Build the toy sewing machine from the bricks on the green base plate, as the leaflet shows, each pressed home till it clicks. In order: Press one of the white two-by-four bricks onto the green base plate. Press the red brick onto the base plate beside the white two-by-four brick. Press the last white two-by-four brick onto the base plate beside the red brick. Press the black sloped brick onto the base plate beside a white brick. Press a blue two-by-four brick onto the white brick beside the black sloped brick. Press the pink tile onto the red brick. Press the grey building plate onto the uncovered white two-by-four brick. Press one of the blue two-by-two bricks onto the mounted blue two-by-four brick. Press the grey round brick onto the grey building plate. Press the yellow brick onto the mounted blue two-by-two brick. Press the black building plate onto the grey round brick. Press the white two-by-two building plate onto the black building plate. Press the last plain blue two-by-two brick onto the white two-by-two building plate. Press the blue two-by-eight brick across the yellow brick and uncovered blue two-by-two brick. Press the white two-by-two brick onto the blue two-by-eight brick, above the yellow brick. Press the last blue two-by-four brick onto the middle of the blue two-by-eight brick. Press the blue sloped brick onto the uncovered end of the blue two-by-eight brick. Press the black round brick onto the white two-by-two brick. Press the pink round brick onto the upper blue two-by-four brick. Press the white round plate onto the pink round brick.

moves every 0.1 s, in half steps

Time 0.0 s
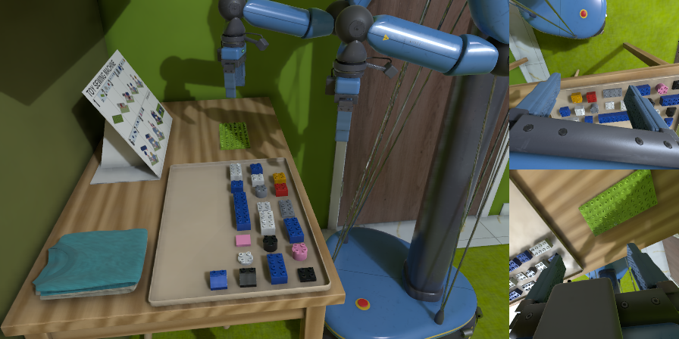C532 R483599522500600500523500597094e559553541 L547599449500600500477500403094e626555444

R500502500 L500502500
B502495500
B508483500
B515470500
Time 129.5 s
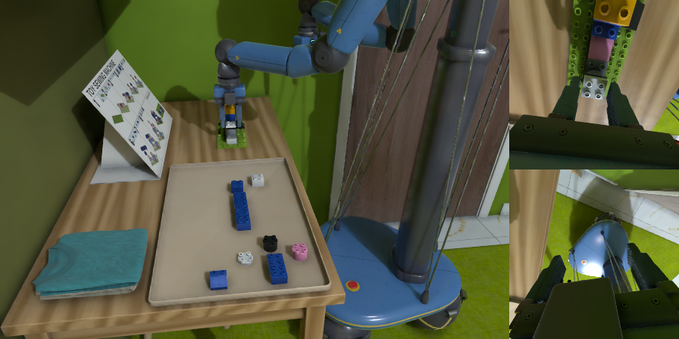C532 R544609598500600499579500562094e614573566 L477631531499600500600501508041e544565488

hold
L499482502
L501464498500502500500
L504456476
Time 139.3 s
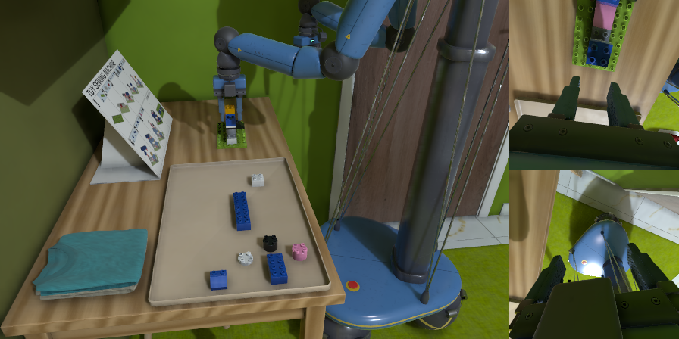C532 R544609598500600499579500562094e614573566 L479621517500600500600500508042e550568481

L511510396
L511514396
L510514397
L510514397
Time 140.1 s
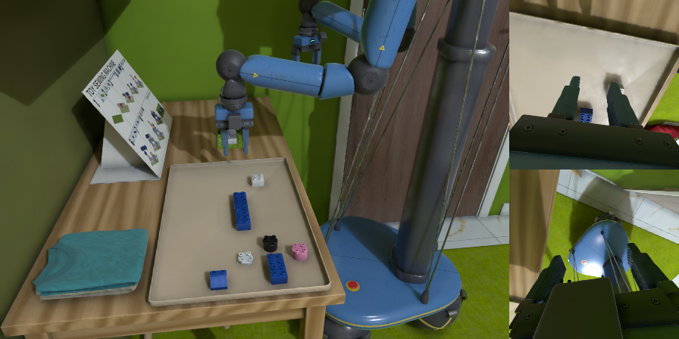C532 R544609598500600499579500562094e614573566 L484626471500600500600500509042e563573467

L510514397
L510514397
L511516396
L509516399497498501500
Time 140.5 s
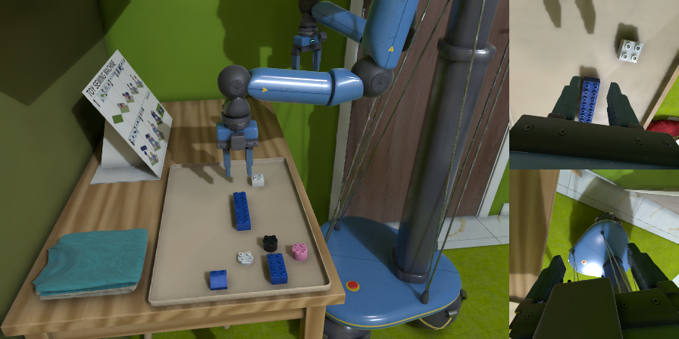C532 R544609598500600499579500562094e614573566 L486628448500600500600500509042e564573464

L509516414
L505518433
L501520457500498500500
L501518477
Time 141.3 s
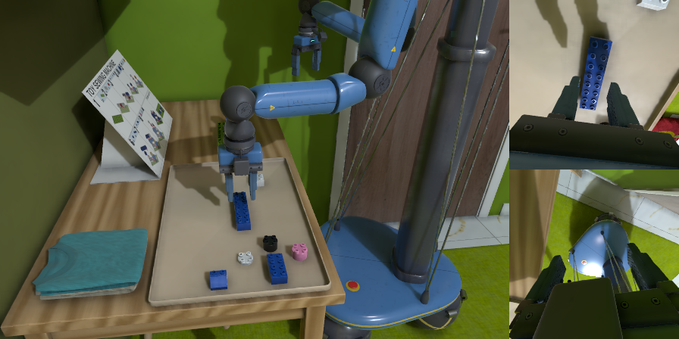C532 R544609598500600499579500562094e614573566 L488633432500600500599500510042e562572461

hold
hold
L498516499
L497530497
L497538497
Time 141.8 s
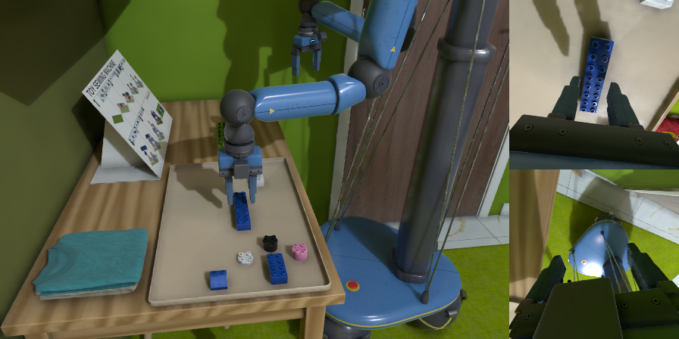C532 R544609598500600499579500562094e614573566 L488636432500600500599500510042e562572461

L498538499
L500530500
L500520500
L500510500
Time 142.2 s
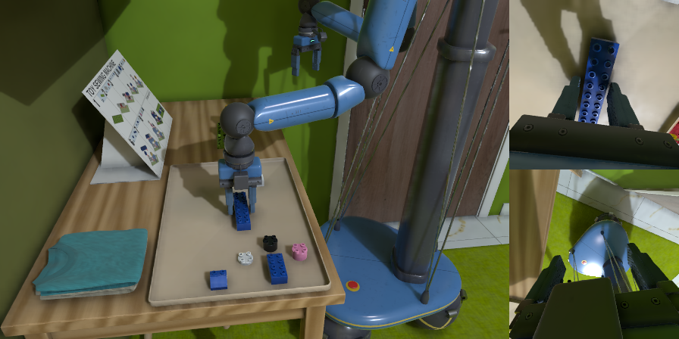C532 R544609598500600499579500562094e614573566 L487642432500600500599500510042e561572460

hold
L500504500500500500460
hold
L500502500
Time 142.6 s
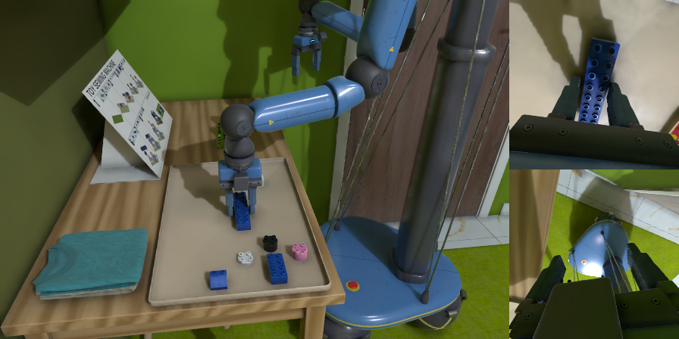C532 R544609598500600499579500562094e614573566 L487643432500600500599500510042e561572460

hold
hold
hold
hold
hold
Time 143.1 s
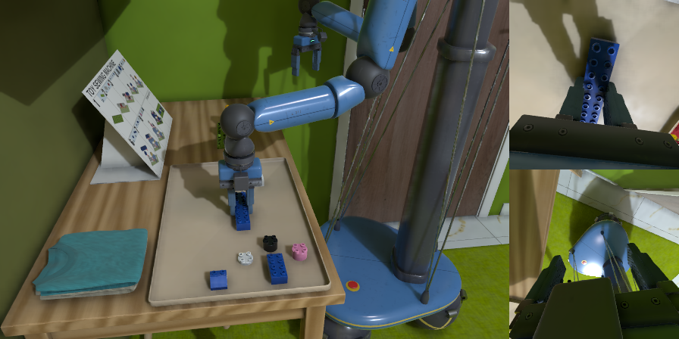C532 R544609598500600499579500562094e614573566 L487643432500600500599500510031e561572460

L500484500
L499464502
L498446514
L497438531
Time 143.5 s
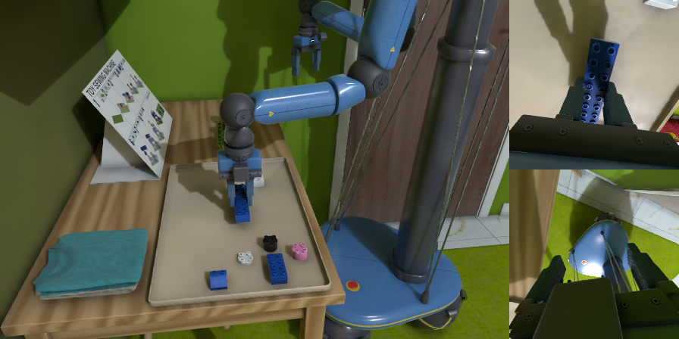C532 R544609598500600499579500562094e614573566 L487635433499600500599501510031e562572461

L496448559
L494464585501502498500
L490476598
L488484602
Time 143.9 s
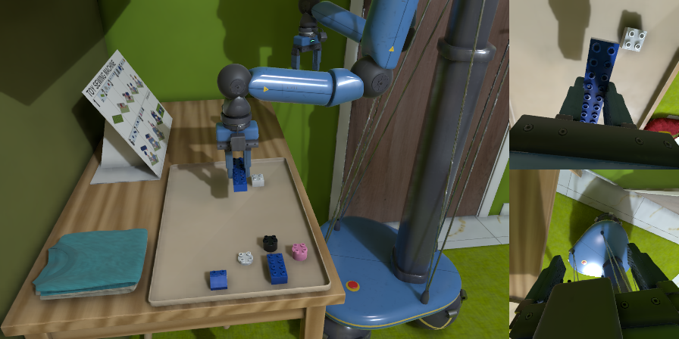C532 R544609598500600499579500562094e614573566 L486626450500600499600500510031e564573464

L490488603
L491488601
L491486601
L490486603
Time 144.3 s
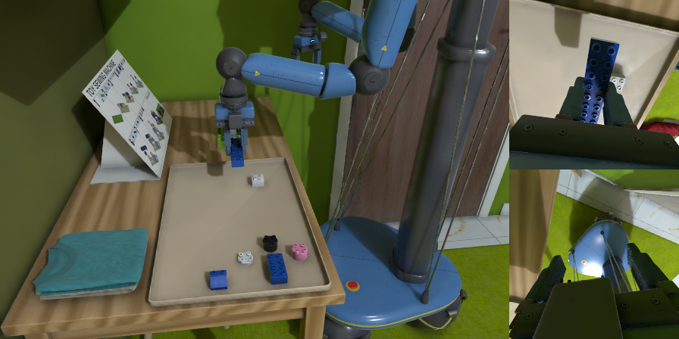C532 R544609598500600499579500562094e614573566 L484622472500600499600500510031e563573468

L488486604502502501500
L488488602
L490488603
L490490603500500500500
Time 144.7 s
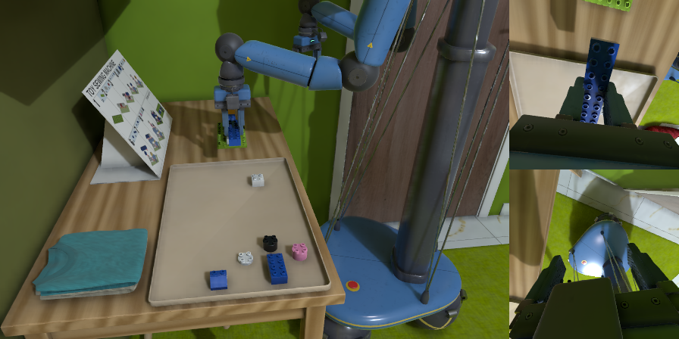C532 R544609598500600499579500562094e614573566 L481619494500600500600500509031e557571472

L488494602
L490498603
L490500603
L491500601
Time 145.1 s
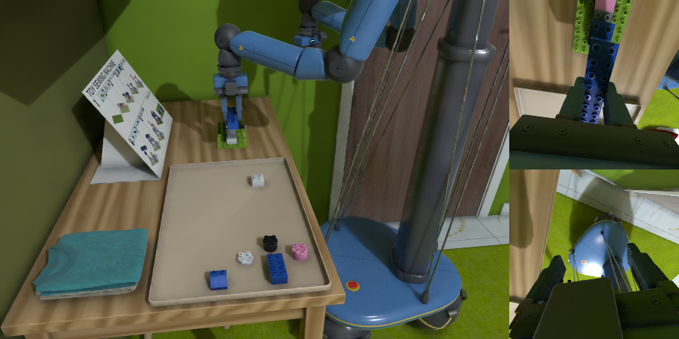C532 R544609598500600499579500562094e614573566 L479618517500600499600500509031e550568481

L490500598502502501500
L490502594
L492504579
L493508560
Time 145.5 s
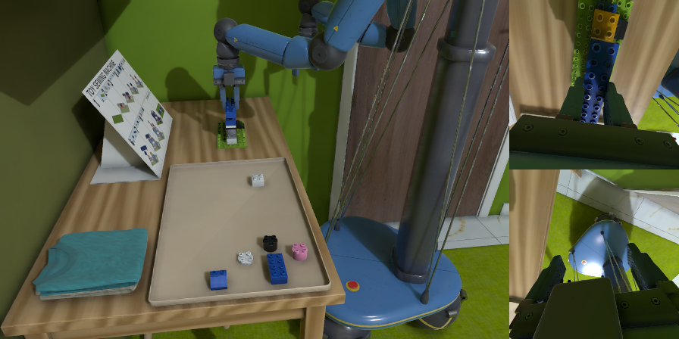C532 R544609598500600499579500562094e614573566 L477618537500600499600500508031e542563491

L497510538
L498510519
L499508506
hold
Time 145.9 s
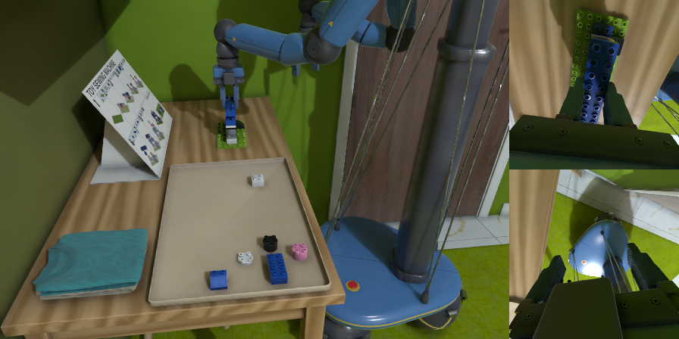C532 R544609598500600499579500562094e614573566 L476620543500600500600500508031e540561495

hold
L500508500
L498512499
L497510501
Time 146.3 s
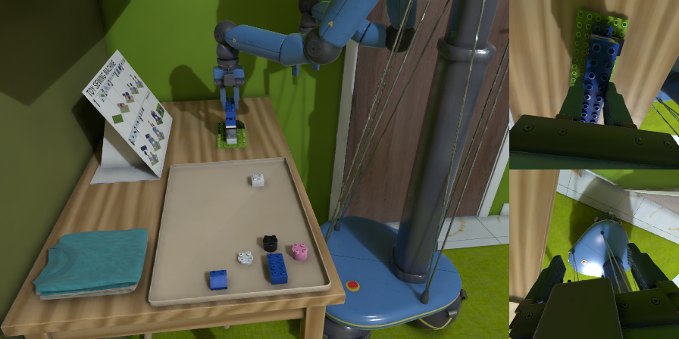C532 R544609598500600499579500562094e614573566 L476621543500600500600500508031e540561495

L499508502
L500508500
L501510498
L500514500
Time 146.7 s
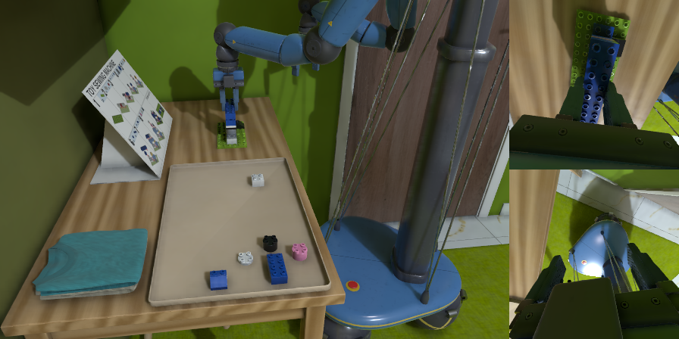C532 R544609598500600499579500562094e614573566 L476622543500600500600500508031e540561495

L500520500
L500528500
L501536498
L501536498
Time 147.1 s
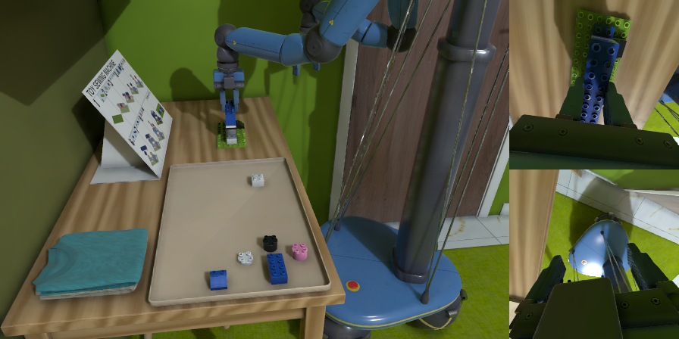C532 R545609598500600500579500562094e614572566 L476623543499600500600501508031e540561495

hold
hold
L501518498
L501506498499500497511
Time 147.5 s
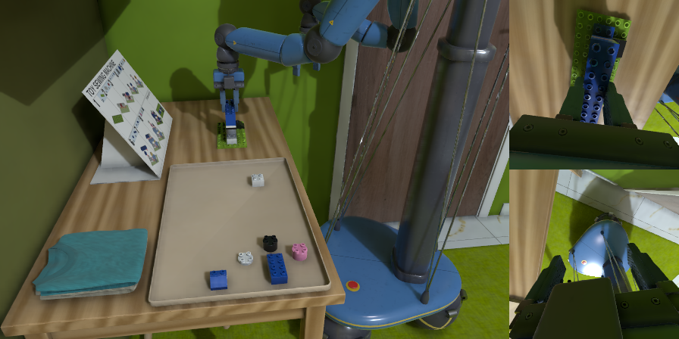C532 R545609598500600499579500562094e614573566 L476623543499600500600501508031e540561495

L502504501
hold
L503504499
hold
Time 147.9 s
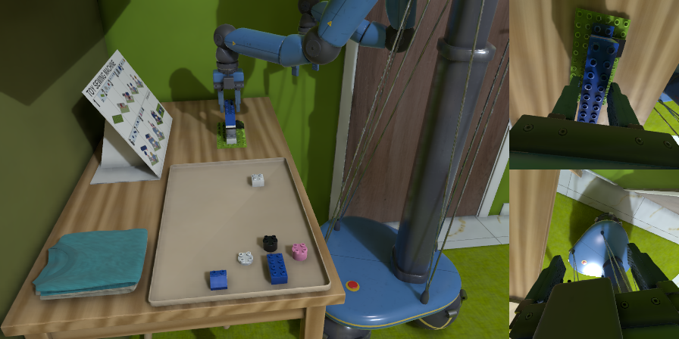C532 R544609598500600499579500562094e614573566 L476623543500600500600500508042e540561495

hold
hold
hold
L501484498
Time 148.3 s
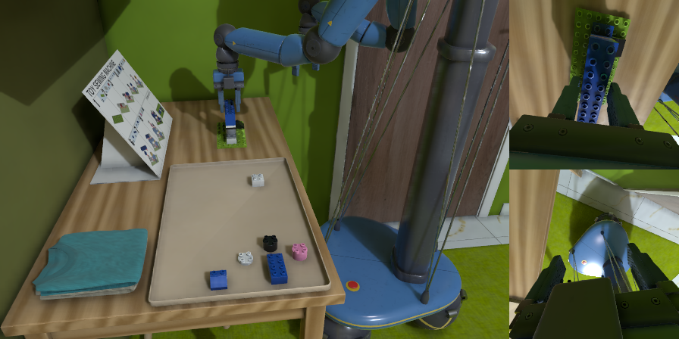C532 R544609598500600499579500562094e614573566 L476623543500600500600500508042e540561495

L503468493
L510468467
L517478440
L522490418
